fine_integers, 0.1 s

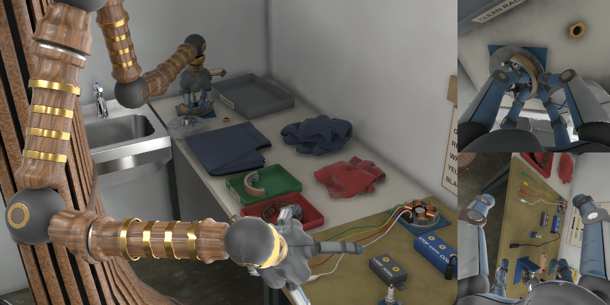R 461 -478 205, 48 55 -68, 88 -31 37, 195, tips 0 -110 179, 109 0 179, 0 109 179, -109 0 179. L 334 692 53, -4 24 -97, 76 -62 -18, 33, tips 0 27 179, 27 0 179, 0 -26 179, -26 0 179. Base. Camera 219 -1336 962, 10 87 -49, 99 -14 -5
46062,-47829,20543,-21410,-17566,-11874,19540,0,-10956,17894,10937,2,17899,0,10937,17900,-10937,2,17900,33365,69210,5302,-26384,-12255,-980,3336,0,2650,17902,2678,-9,17879,16,-2646,17880,-2616,-8,17856,0,0,0

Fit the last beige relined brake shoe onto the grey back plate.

46048,-47831,20549,-21414,-17569,-11874,19540,0,-10956,17894,10935,2,17900,0,10936,17900,-10935,2,17900,33653,68871,6574,-26431,-12289,-1053,3308,0,2636,17898,2645,2,17867,28,-2631,17882,-2633,-21,17856,-4,5,-1
